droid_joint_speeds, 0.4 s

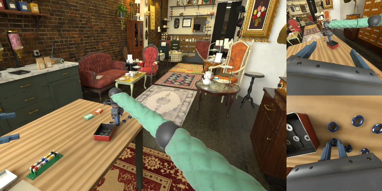R joints 73 5 -54 35 -128 94 -45, 1069 -96 24, 0 0 -100, 93 -38 0, 21. L joints 28 57 -15 109 118 -49 114, 766 328 266, 44 -88 -16, -87 -37 -33, 110. Torso joints 604. Camera 144 -29 604, 89 -24 -39, -26 -96 0

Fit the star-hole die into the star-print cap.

[-0.13, 0.28, 0.05, 0.73, -0.08, -0.05, 0.29, 0.44, 0.00, 0.01, 0.00, 0.02, -0.01, 0.01, 0.01, 0.00, 0.001]
